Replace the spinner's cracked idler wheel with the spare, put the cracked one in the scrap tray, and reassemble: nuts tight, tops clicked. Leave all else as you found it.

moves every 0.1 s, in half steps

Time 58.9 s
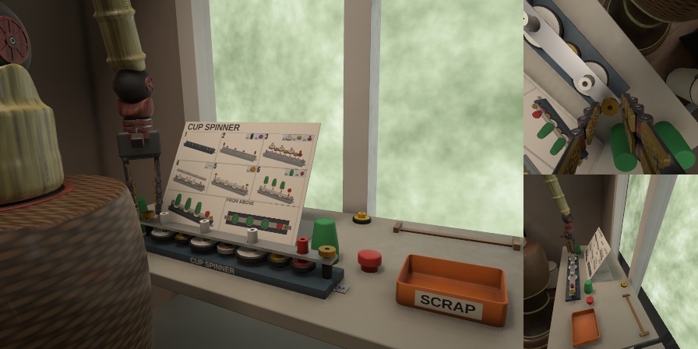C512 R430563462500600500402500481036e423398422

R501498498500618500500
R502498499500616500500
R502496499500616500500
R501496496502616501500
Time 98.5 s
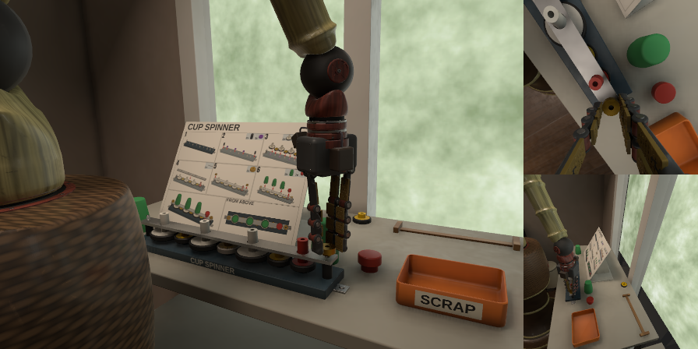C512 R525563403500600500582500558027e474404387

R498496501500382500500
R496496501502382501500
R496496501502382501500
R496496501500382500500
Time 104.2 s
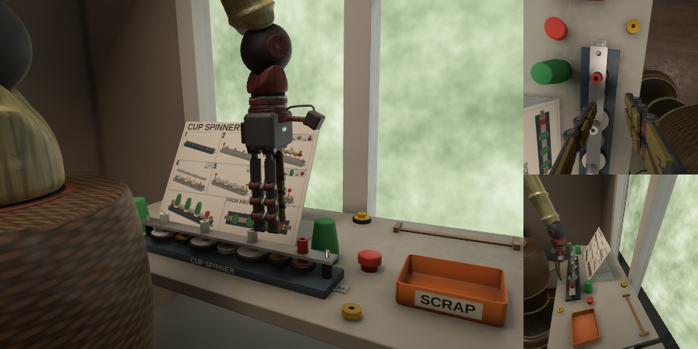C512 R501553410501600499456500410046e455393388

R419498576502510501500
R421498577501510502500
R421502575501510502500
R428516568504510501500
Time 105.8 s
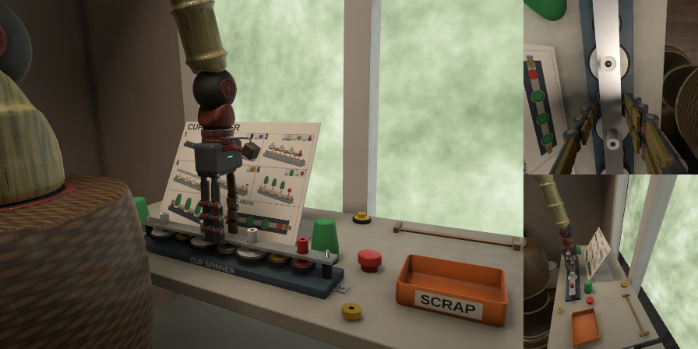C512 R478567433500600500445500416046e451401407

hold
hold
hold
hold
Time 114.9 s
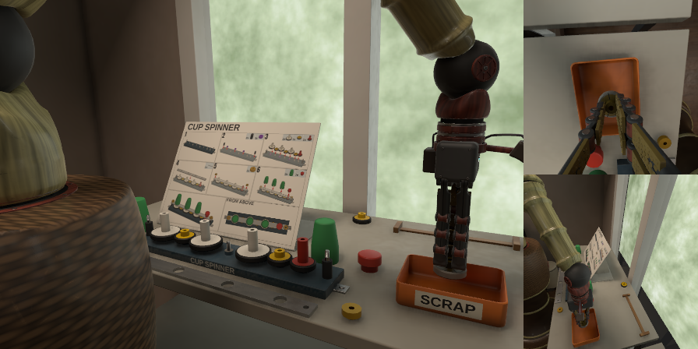C512 R572564389500600500446500416017e498422380

hold
hold
R498514499
R498530499
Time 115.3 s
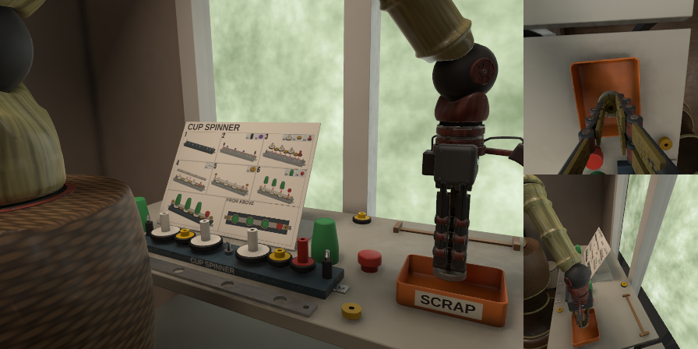C512 R572566389499600500446500416017e498422380

R496542499
R498540499
R498528499
R496516499501500498521
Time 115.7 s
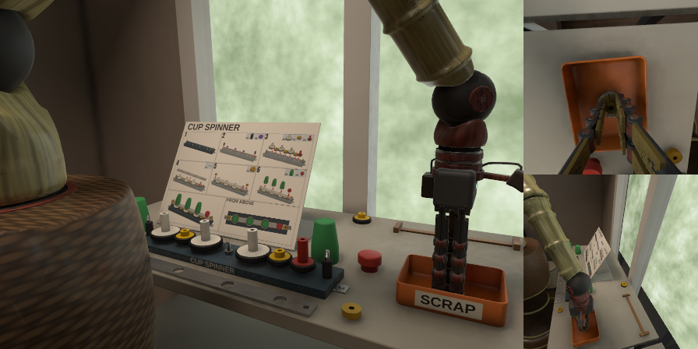C512 R572575389500600500446500416017e502428380

R496504499
hold
hold
Re499518502
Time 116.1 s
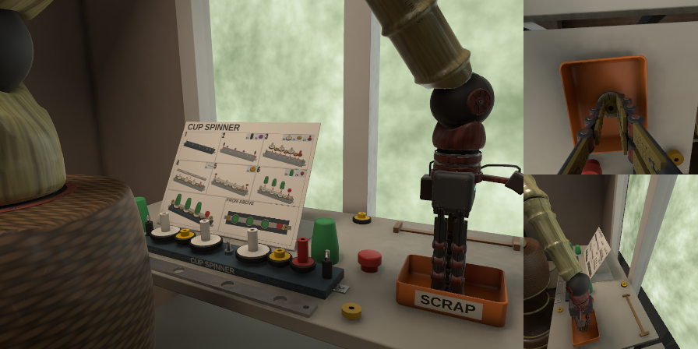C512 R572575389500600500446500416023e502429380

R498498499
hold
hold
hold
hold
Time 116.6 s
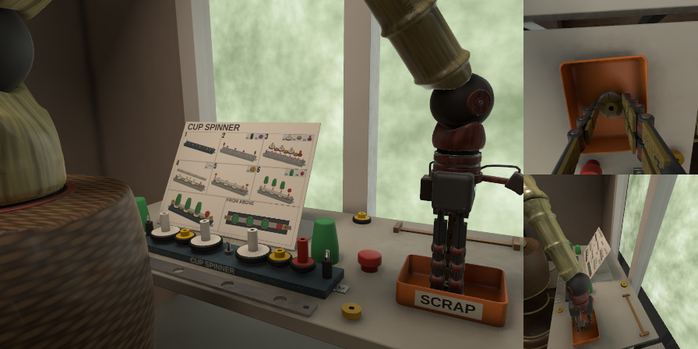C512 R572575389500600500446500416038e501429380

R498476499
R497454503
R498438522
R492440548500498500504
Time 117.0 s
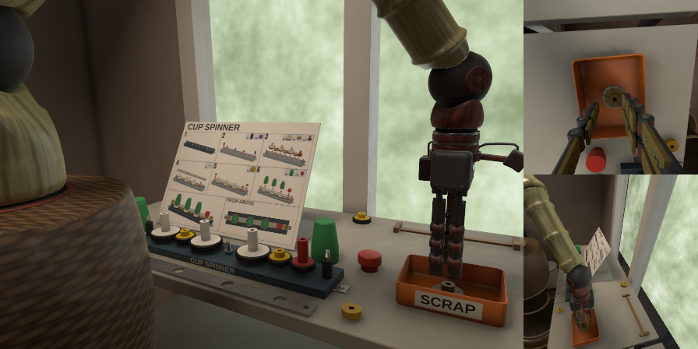C512 R572566393501600500446500416038e498424381

R490462576
R489486593
R489498601
R489498601
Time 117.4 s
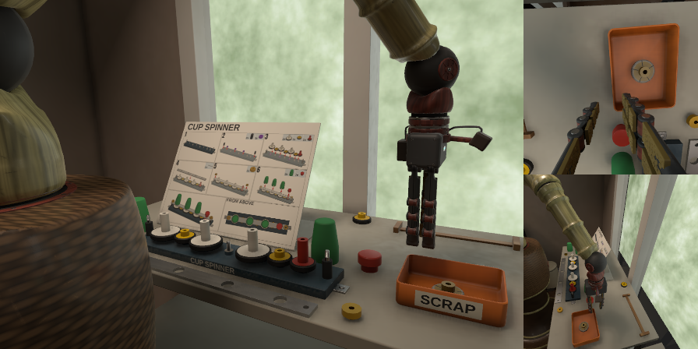C512 R570563413500600499446500416038e496423391

R489496601
R489494601
R487496600
R487498600
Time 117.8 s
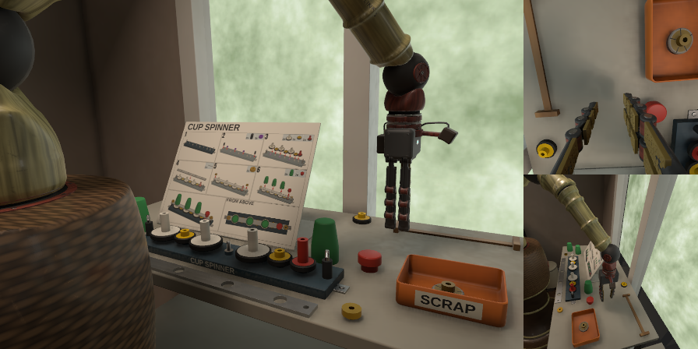C512 R568563435500600499446500416042e495425403

R489496601
R489496601502500501500
R489496601
R487496600
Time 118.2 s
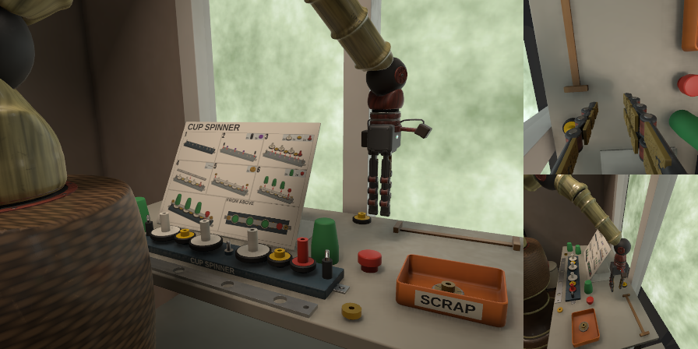C512 R566563458500600499446499416042e493430414

R487496600
R487498600
R489512593
R491528581
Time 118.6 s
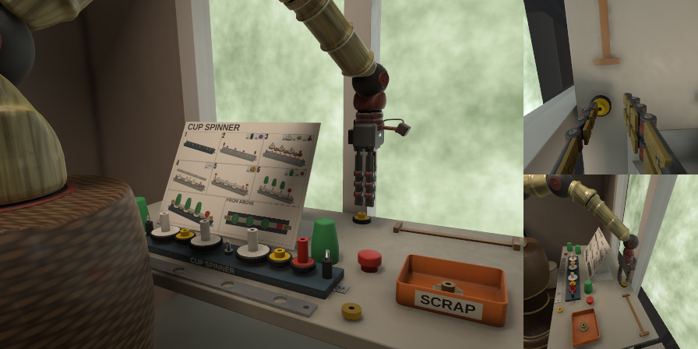C512 R564565479500600499446499416042e492438426

R492540550
R496538520
R498522501
hold
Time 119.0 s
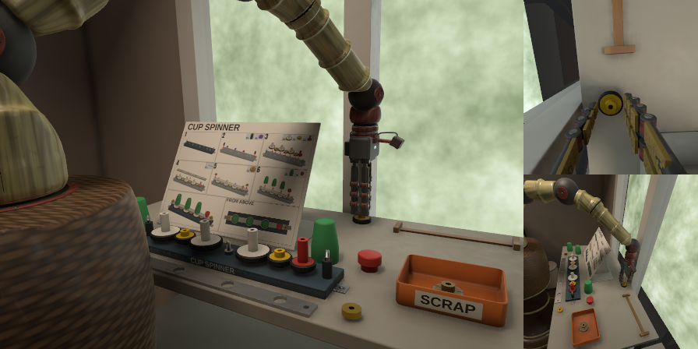C512 R563573484500600500446500416042e493445430

hold
hold
hold
R496504501
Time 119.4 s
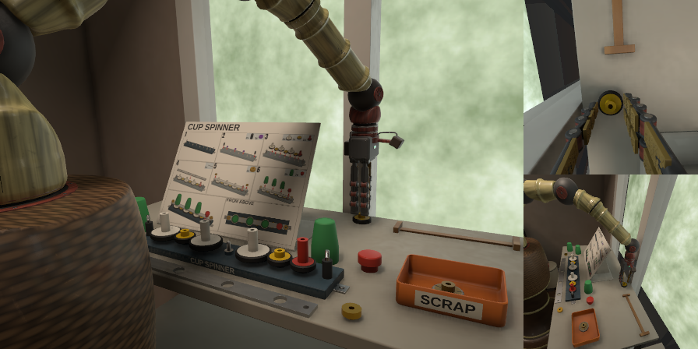C512 R563573484500600500446500416042e493445430

R495510503
R494510500
R496506501500500500470
R498502499
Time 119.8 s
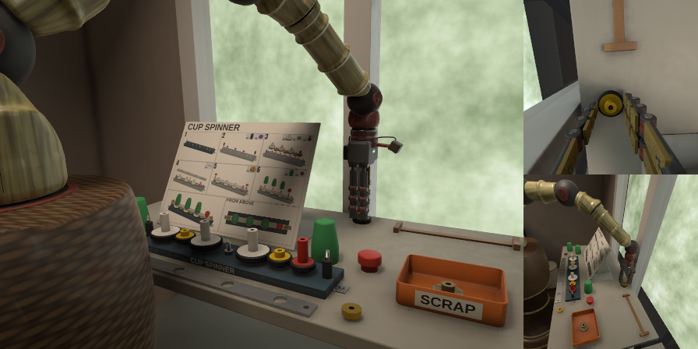C512 R562575485500600500446500416042e494447431

hold
hold
R496496499
hold
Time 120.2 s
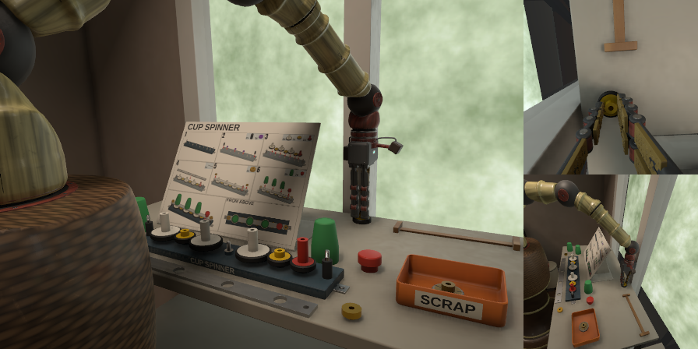C512 R562576485500600500446500416018e494447431

hold
hold
hold
R499474498500500500493
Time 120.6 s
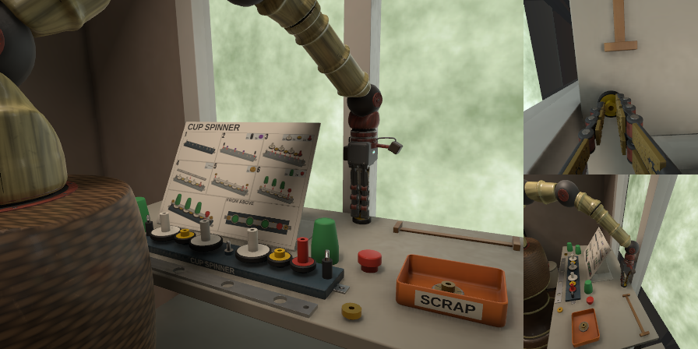C512 R562576484500600500446500416017e494447431

R497448497500500500504
R497416489
R491406474500500500500
R486414448
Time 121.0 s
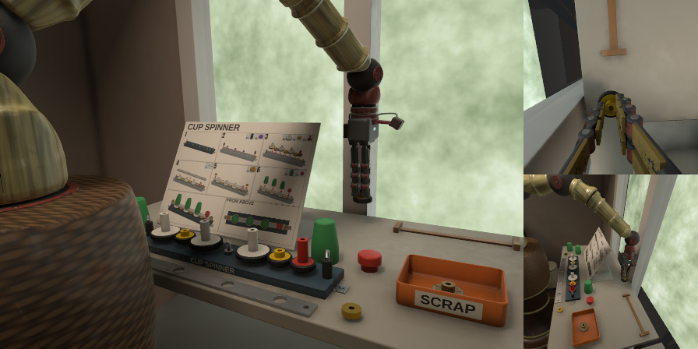C512 R562559481501600501446501416017e490436427

R480438421
R475466403
R472486396
R472496396
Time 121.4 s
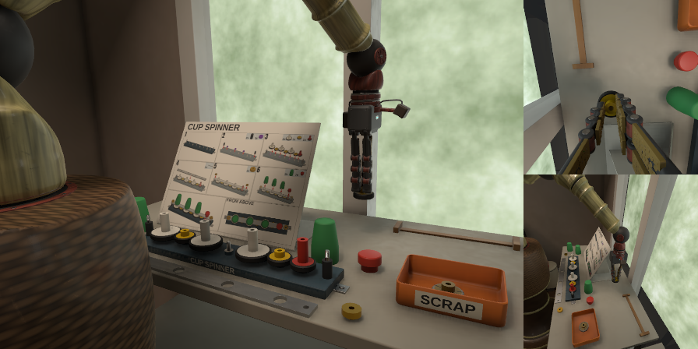C512 R557553460500600501446501416017e486422416

R472496396
R466496396
R456496401
R437496417
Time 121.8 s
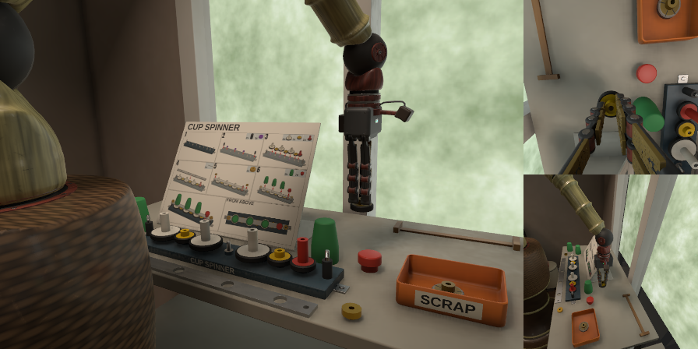C512 R549553438500600501446501416017e482413405

R417496436
R401496462
R392494483
R391496495
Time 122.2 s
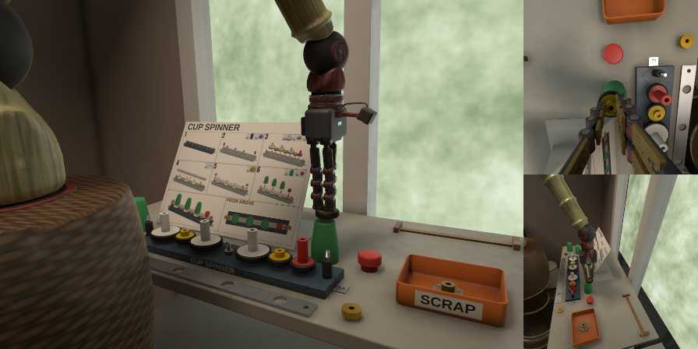C512 R528553431501600500446501416017e471404400

R392496499
R391498501
R391496501
R389496501
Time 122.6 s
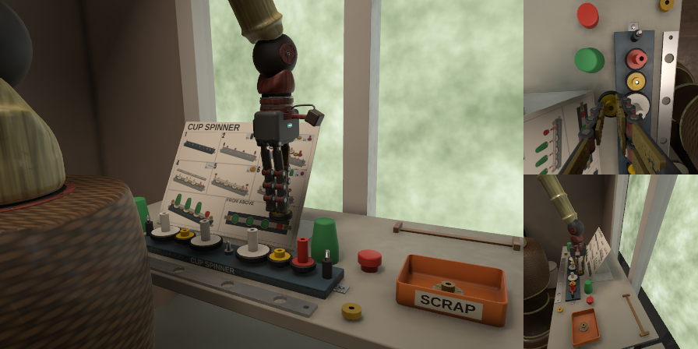C512 R504553431501600500446501416017e458397399

R389496501
R389500501
R399508501
R431530500
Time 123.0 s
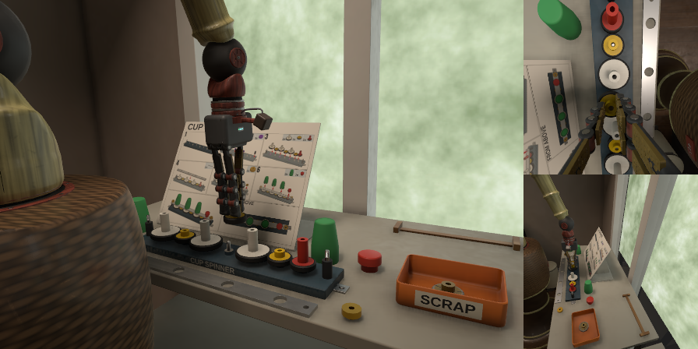C512 R482555431501600500446501416017e446393399

R469548499
R492544500
R500526500
R499508498
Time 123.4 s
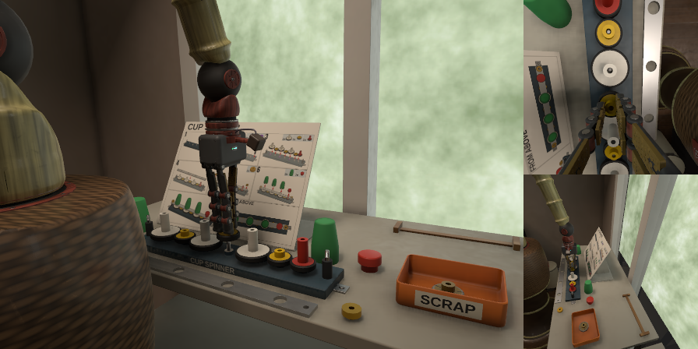C512 R480563432499600500446500416017e450398403

hold
hold
hold
R500498500e498504501
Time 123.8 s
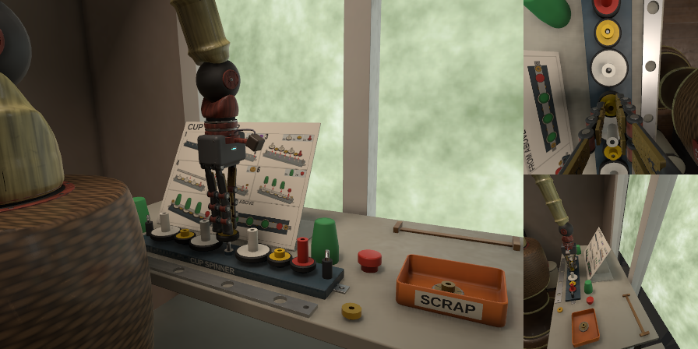C512 R480563431500600500446500416017e450398403

hold
hold
R499498498
R499502498
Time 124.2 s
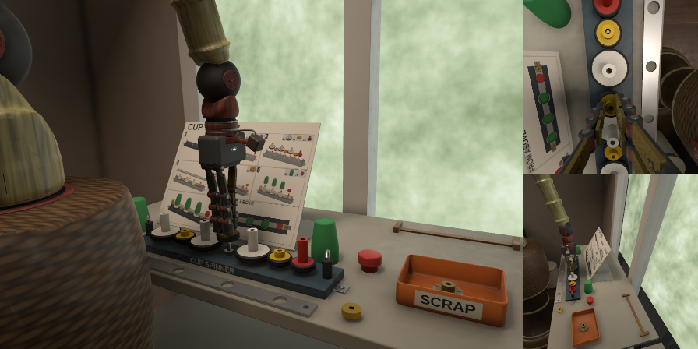C512 R480563431500600500446500416017e450399403

R499506498
R500508500
R500508500
R498508499
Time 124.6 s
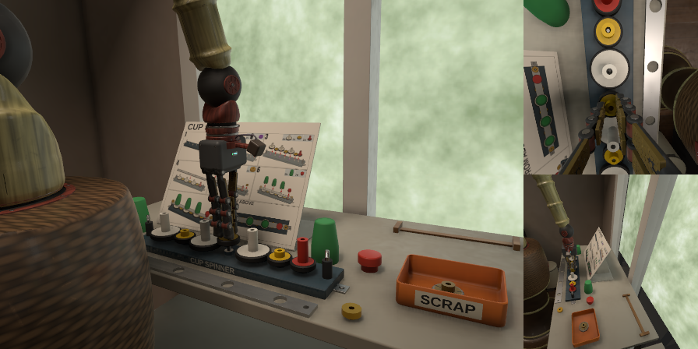C512 R480566432500600500446500416017e451400404

R499508498
R499508498
R499508498
R499508498
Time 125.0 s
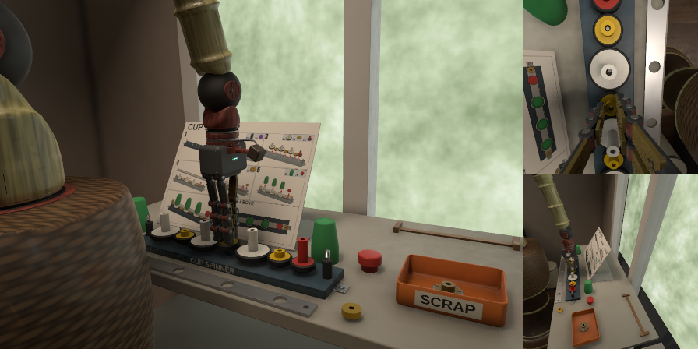C512 R480568431500600500446500416017e453402406

R499508498
R498508499
R498508499
R499506498
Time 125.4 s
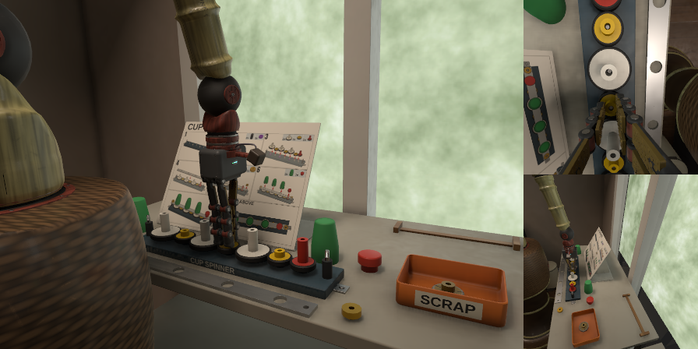C512 R480570432500600500446500416017e454403407

R499496498
hold
hold
R499498498
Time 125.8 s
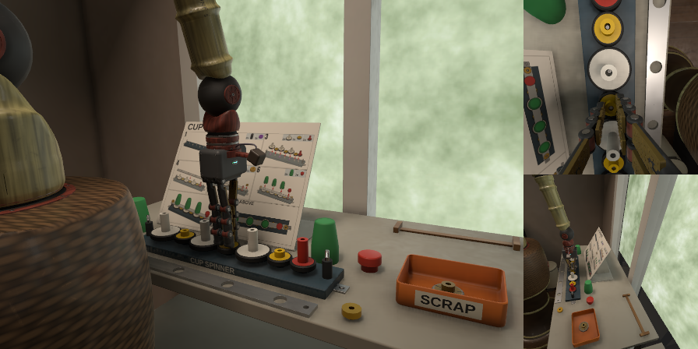C512 R480570431500600500446500416017e454403406

hold
hold
R498498499500500500521
hold
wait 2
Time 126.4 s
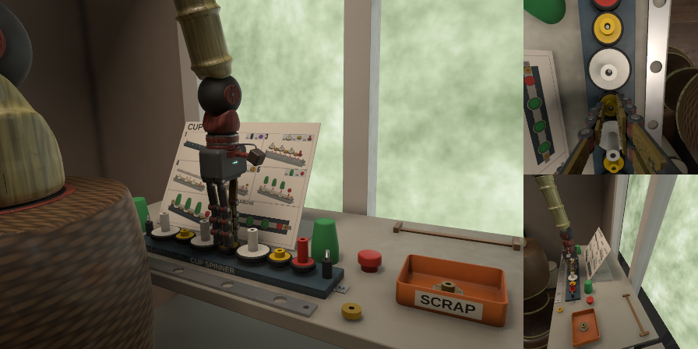C512 R480570432500600500446500416021e454403407

R499496498
hold
hold
hold
hold
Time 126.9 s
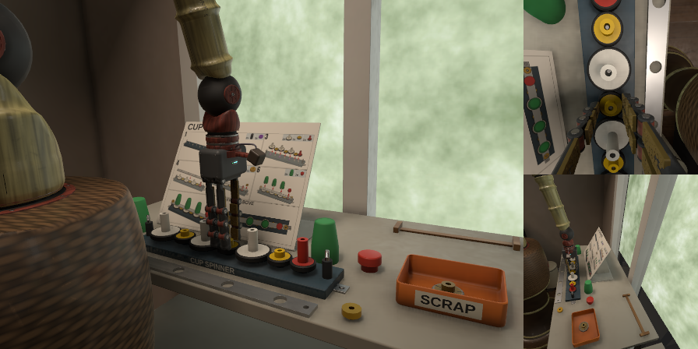C512 R480570431500600500446500416038e454403406

hold
R498476499
R499452498
R494426492
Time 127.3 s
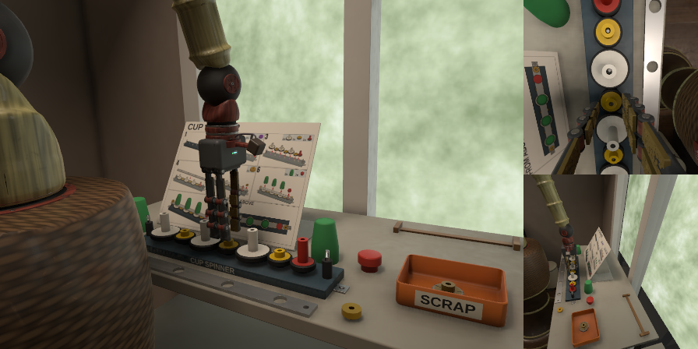C512 R480563431500600500446500416038e451400404

R484416483500500500506
R464440458
R447480434
R442524429
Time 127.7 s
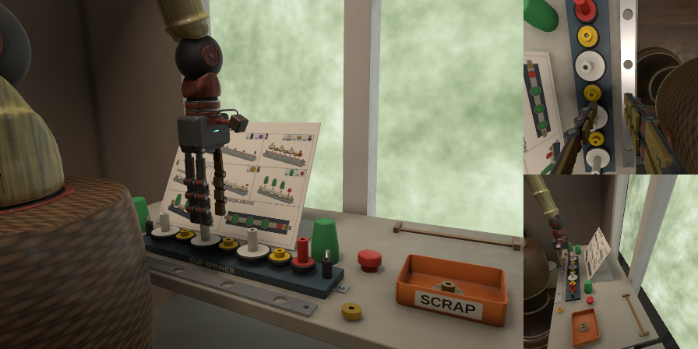C512 R472554421500600501446501416044e440391393

R451552442
R473578465
R489590486498500499500
R497576495
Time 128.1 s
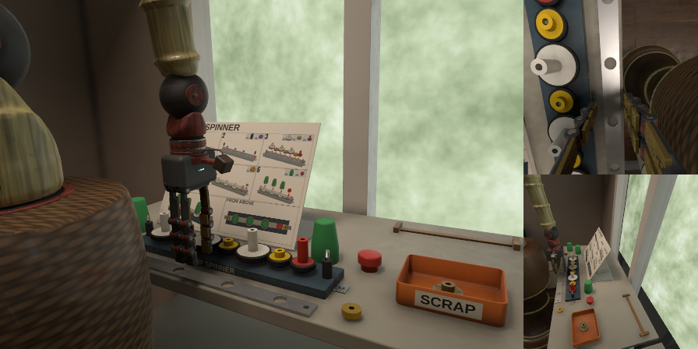C512 R467572415500600500446500416044e448400399

R499550498
R497522497
R497504497
R499498498
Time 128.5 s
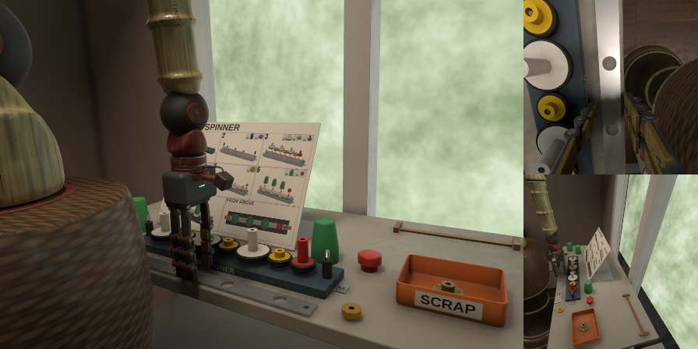C512 R467577415500600500446500416044e453405403

hold
hold
hold
hold
R500496500
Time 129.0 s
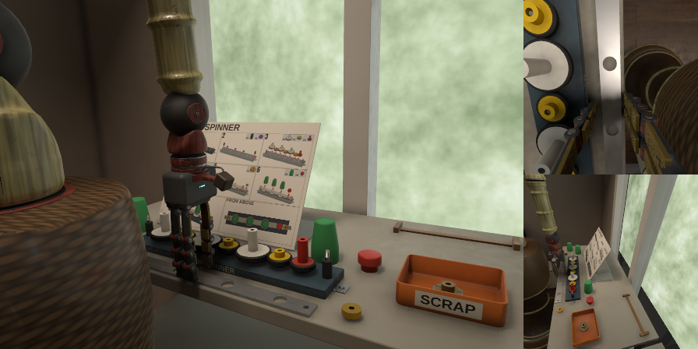C512 R467577415500600500446500416044e453405403

hold
hold
R501498498
hold
R499500498
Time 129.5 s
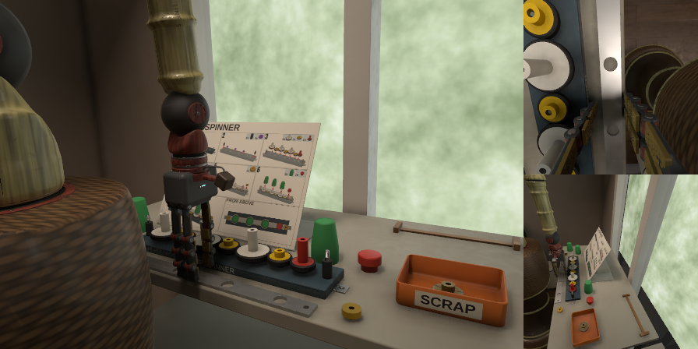C512 R467577415500600500446500416044e453405403

R497506497500502500500
R497510497
R499508498
R501504498500500500478
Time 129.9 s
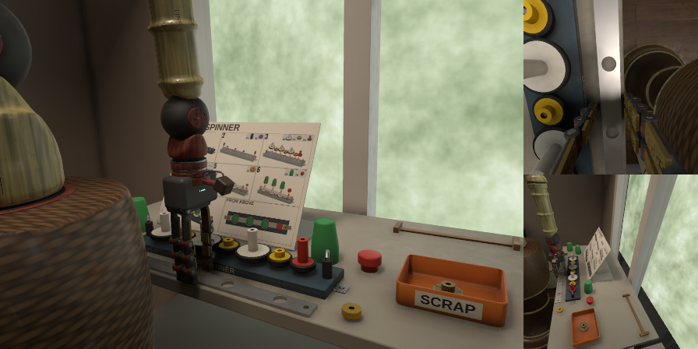C512 R467579415500600500445500416044e454407404

hold
R499500498
hold
hold
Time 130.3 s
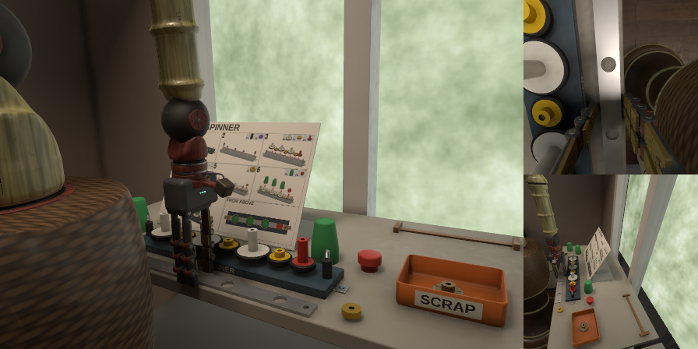C512 R467579415500600500445500416041e455408404

hold
hold
R498496499
hold
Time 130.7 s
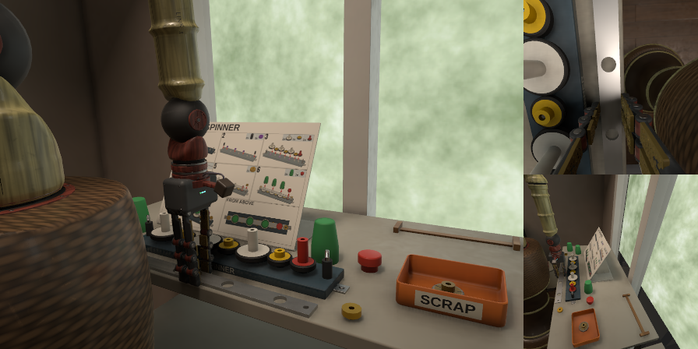C512 R467579415500600500445500416033e454408404

hold
hold
hold
R501480498e483488487
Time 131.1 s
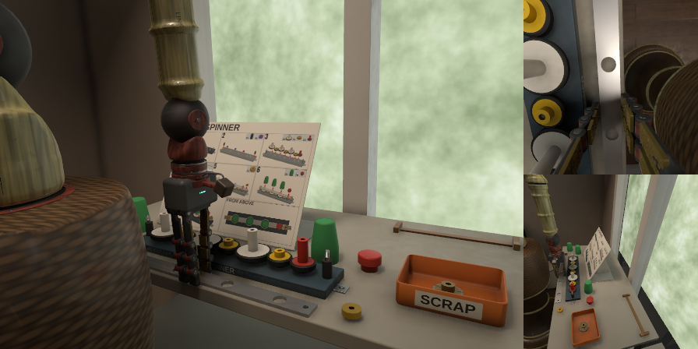C512 R467579415500600500445500416033e454408404

R500460500e468472474
R498434499
R498416499
R501410502
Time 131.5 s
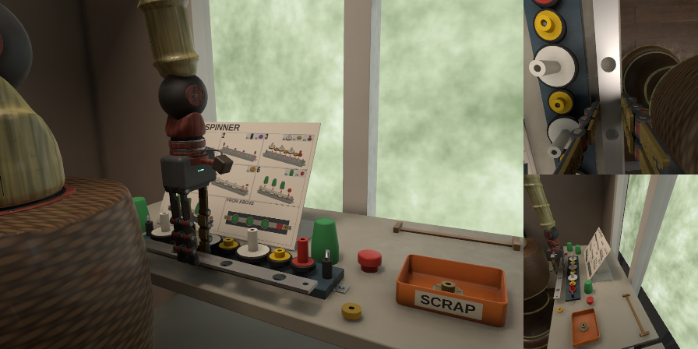C512 R467567415501600500445500416033e445398396

R507414511
R520432531
R533456551
R541478564
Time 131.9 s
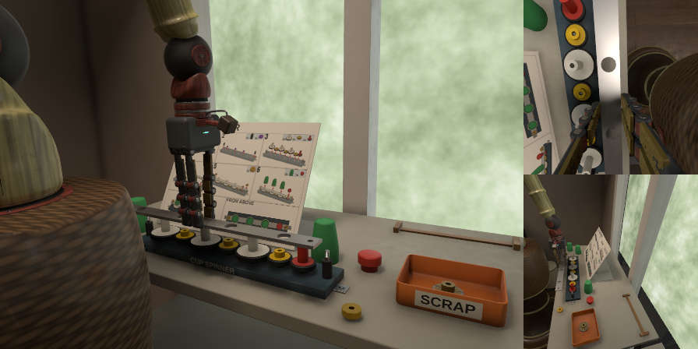C512 R471553421500600499445500416033e437391391

R543494567502498501500
R533512550
R520524531
R507524512
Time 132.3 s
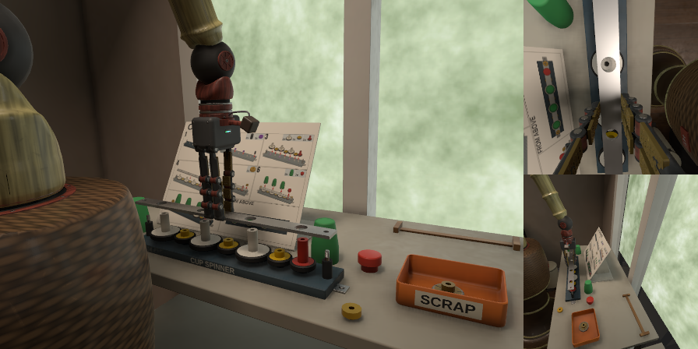C512 R478556432500600499446499416033e444394399

R501514502
R499506498
hold
R499496498
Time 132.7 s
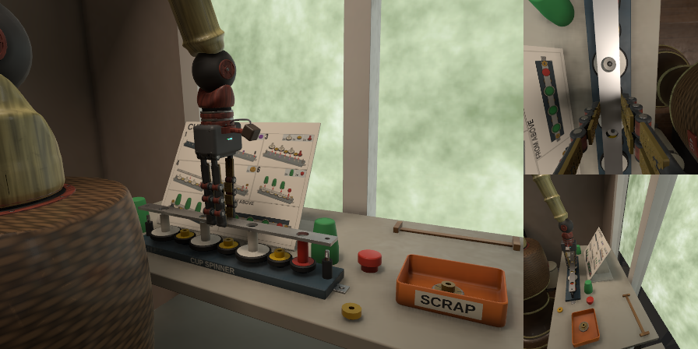C512 R478558433500600500446500416033e445396401

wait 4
R499496498
R499498496
R499502498
R499506498
R498506499
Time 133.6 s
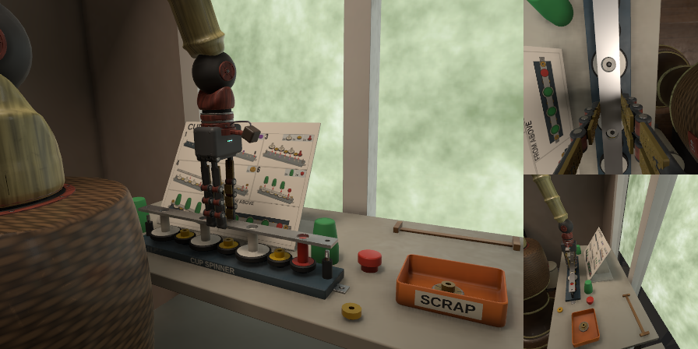C512 R478560433500600500446500416033e446397401

R498506499
R499506498
R499508498
R499506498
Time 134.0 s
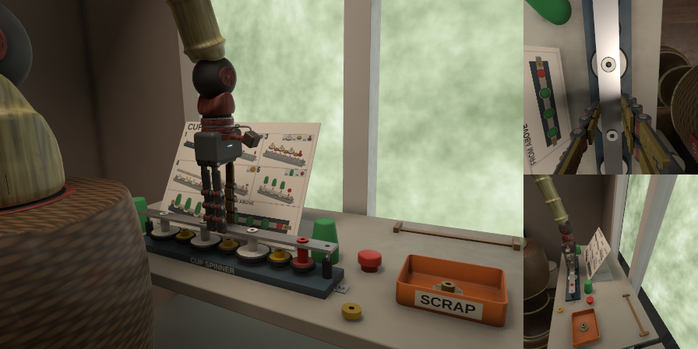C512 R478562433500600500446500416033e447398402

R498506499
R498506499
R499506498
R499506498
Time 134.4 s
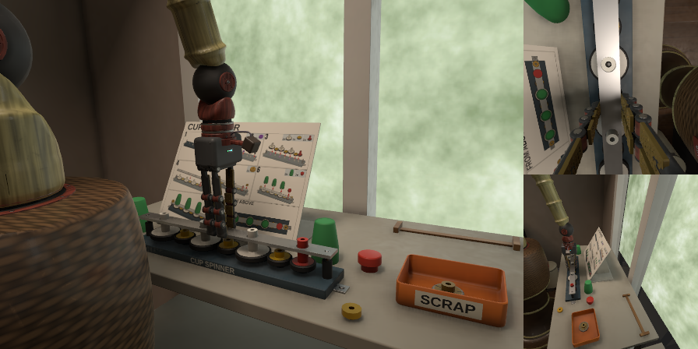C512 R478564433500600500446500416033e449400404

R499506498
R498506499
R498506499
R499506498
